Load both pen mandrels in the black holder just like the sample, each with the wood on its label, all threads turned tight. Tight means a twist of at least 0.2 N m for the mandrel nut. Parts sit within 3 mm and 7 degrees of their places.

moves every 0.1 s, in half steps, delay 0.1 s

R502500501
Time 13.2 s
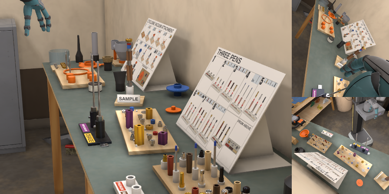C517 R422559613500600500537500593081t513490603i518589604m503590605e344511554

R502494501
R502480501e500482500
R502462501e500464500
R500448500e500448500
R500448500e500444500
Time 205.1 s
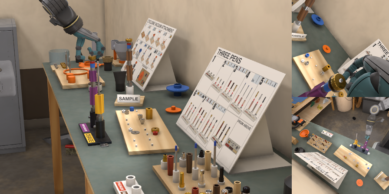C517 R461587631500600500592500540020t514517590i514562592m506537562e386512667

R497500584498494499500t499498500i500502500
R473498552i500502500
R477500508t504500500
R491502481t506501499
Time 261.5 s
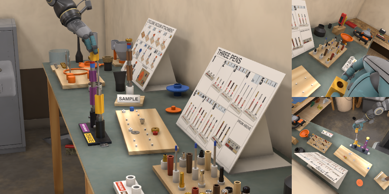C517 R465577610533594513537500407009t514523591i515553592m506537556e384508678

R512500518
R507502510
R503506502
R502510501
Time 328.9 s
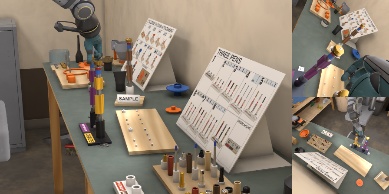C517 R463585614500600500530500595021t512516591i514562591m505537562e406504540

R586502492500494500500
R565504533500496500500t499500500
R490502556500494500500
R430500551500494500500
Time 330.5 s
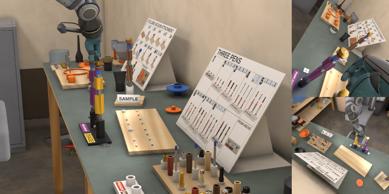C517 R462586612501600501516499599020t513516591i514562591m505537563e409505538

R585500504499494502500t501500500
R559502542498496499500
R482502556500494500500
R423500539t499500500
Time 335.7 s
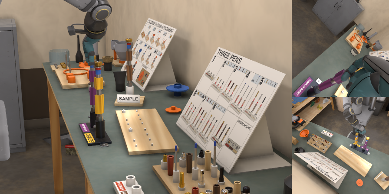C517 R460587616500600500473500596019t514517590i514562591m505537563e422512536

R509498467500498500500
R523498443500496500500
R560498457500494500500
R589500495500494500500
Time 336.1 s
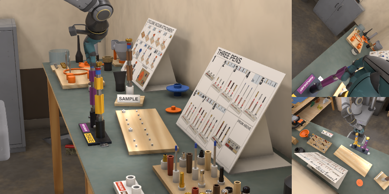C517 R462586610500600501472500596020t514517590i514562591m505537563e421512534

R573502542499494502500
R532504562498496499500
R460500543500494500500
R413498505501494498500
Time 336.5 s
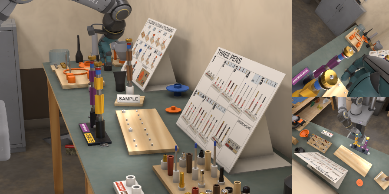C517 R471587617500600500468500595020t514517590i514562591m505537563e430518538

R429498455500494500500
R466500437499492502500
R531498466500494500500t507503498
R584500503500494500500t502501499
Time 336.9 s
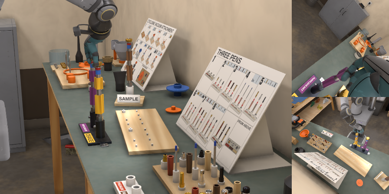C517 R463586610500600500465500594020t513516591i514562591m505537563e424514534

R572502544500494500500
R528504557498494499500
R457500533500494500500t499500501
R414498493500494500500
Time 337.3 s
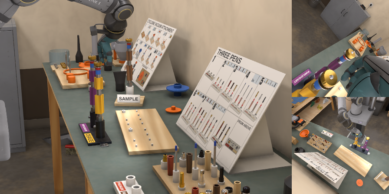C517 R472587616500600500461500592019t515517590i514562591m505537563e431520538

R431498451500494500500t499500500
R472498439500494500500t505502499
R538498471500494500500
R584500510500494500500
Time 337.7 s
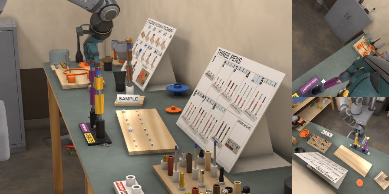C517 R464586609501600500458500591020t514517590i514562591m505537563e426515534

R566502549499494502500
R522504559500494500500
R455500529500494500500
R417498485501494498500
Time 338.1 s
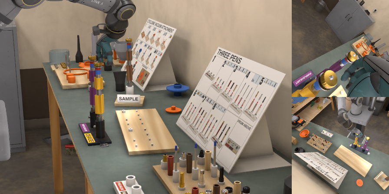C517 R471587617500600500455500589019t514517590i514562591m505537563e433522539

R437498443500494500500
R475500435499494502500
R537496472500494500500t507503499
R582498516500494500500t501501500
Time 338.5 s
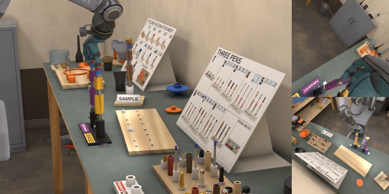C517 R463586609500600500452500588020t514517591i514562591m505537563e427516534

R565502553500494500500
R518504562498494499500
R452500527500494500500
R416498480500494500500
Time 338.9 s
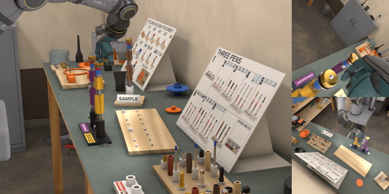C517 R470587618500600500448500585019t514518591i514562591m505537563e434523541

R440498440500494500500
R481500430499494502500t507500500
R535496471502494501500t511502499
R578498521500494500500t504501499
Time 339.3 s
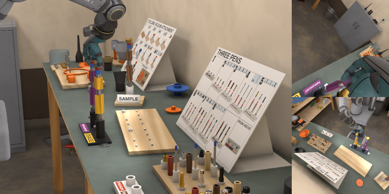C517 R464586609500600500445500584020t512517591i514562591m505537563e429518535

R559502559499494502500t501500500
R512504562498494499500
R449500523500494500500
R420498478501494498500t500498500i500502500
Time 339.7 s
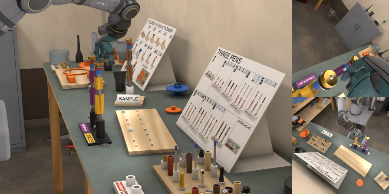C517 R469587618500600500442500581020t514517591i514562591m505537563e435524542

R455500460
R497502473
R521500495t506501498
Rt502501499
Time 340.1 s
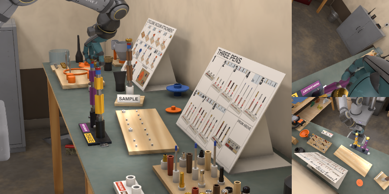C517 R466587613500600501440500580023t514515590i514564591m505537563e432521538

Rt500501500
Rt499500500
hold
hold
Rt500504500i500495500
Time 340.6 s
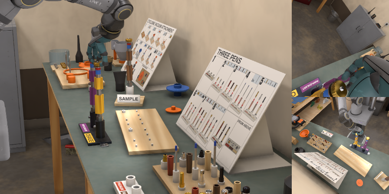C517 R467587613500600500441500580023t514515590i514564591m505537563e433522538

hold
Ri500495500
Ri500495500
Rt500502500i500495500
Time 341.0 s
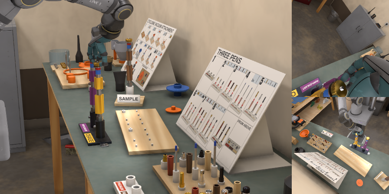C517 R467587613500600500441500580016t514519590i514558591m505537563e433522538

Rt501503500i501495500
Rt500498500i501495500
Rt500501500i500498499
R501500498t500506498i501495497m500500498
Rt501511497i502491495m501500497
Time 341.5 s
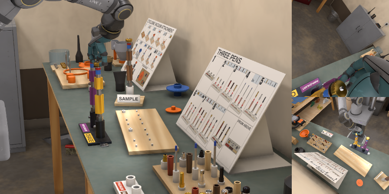C517 R467587613500600500441500580014t514519590i515554592m505537562e433522538

Rt501511496i502490495
Rt501511496i502489495m500500497
R500498500500504500500t501511496m500500497
R500498500500512500500i501488495
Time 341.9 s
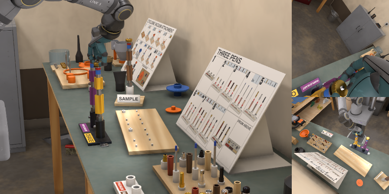C517 R467587613500600500441500580011t515522590i516554591m505537559e433522538

R500498500500518500500m500500497
R502498501500522500500
R502498501500524500500
R500498500500526500500m500500498
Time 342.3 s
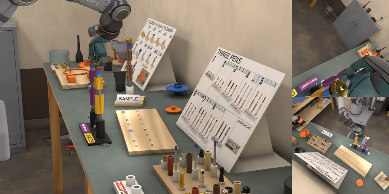C517 R467587613500600500449500586010t514522591i515554592m505537555e431520537

R500498500500526500500
R500498500500524500500
R500498500500524500500m500501499
R500498500500524500500
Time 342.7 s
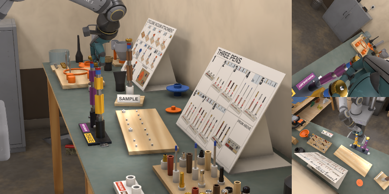C517 R467587613500600500463500593010t513523590i515554592m505537554e428517536

R500498500500524500500
R500498500500524500500
R500498500500520500500
R500498500500514500500
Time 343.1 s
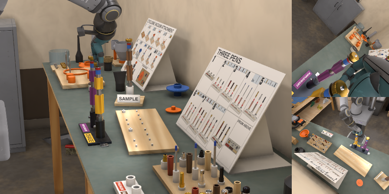C517 R467587613500600500474500597010t512523590i515554592m505538553e425515536

hold
hold
hold
R502498501500504500500t505516493i503484491
R502498501500512500500t505519490i504481488
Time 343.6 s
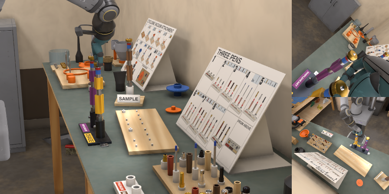C517 R467587613500600500478500598010t512523590i515554592m505538553e424514536

R500498500500518500500t506521489i504479487
R498498499500520500500
R500498500500522500500
R500498500500522500500
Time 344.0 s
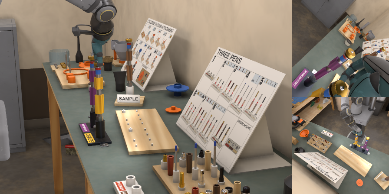C517 R467587613500600500487500599010t511523591i515553592m505538553e422512536

R500498500500524500500
R500498500500522500500
R500498500500522500500
R500498500500522500500t508521488m500500499
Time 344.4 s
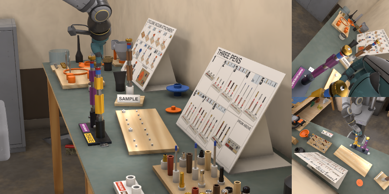C517 R467587613500600500499500600010t510523591i515553592m505538553e419510536

R500498500500522500500
R502498501500522500500
R500498500500520500500
hold
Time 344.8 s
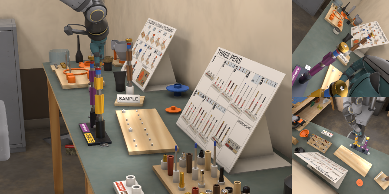C517 R467587613500600500512500599010t511523591i515553592m505538552e415508537

hold
hold
Rt507517492i503484492
Rt503506498i501494498
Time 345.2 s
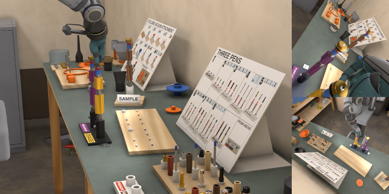C517 R467587613500600500515500599010t511523591i515553592m505538552e414508537

Rt500499500i501500500
Ri501501500
Rt500498499i500501499
Rt500498499i499502499
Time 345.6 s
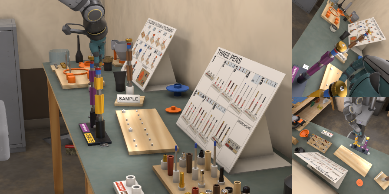C517 R467587613500600500515500599012t510521591i515555593m505538552e414508537

Rt501494500i499506499m500500502
Rt502491499i498510499m500499505
Rt503493500i499507500m500498506
Rt502498500m500499506
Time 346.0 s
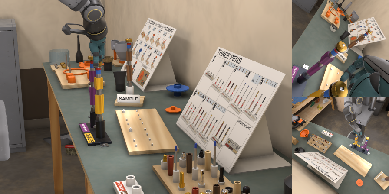C517 R467587613500600500515500599023t511514591i514563591m505537555e414508538

Rt502501500m500500505
Rt501502500
Rm500501502
hold
Rm500500501
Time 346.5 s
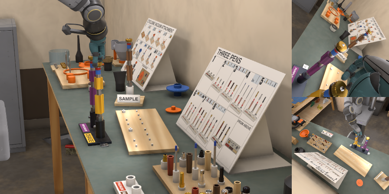C517 R467587613500600500515500599023t513515591i514564592m505537562e414508538

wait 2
R501478498t499494501i499506500
R501454498t499493501i499506501
R500426497
R491410491
